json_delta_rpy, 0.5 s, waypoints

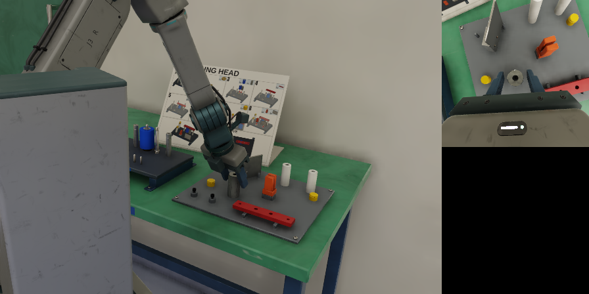R 136 -518 48, 9 -49 -87, -99 -17 -1, 50. Base. Camera -563 118 497, 72 -60 -36, -62 -78 5

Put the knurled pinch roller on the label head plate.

{"arm": {"position": {"x": -0.2, "y": 0.2, "z": -0.9}, "rotation": {"roll": 0.0, "pitch": 0.1, "yaw": -0.1}, "grip": 0.09}, "base": {"forward": 0.1, "left": 0.0, "turn_left": 0.0}}
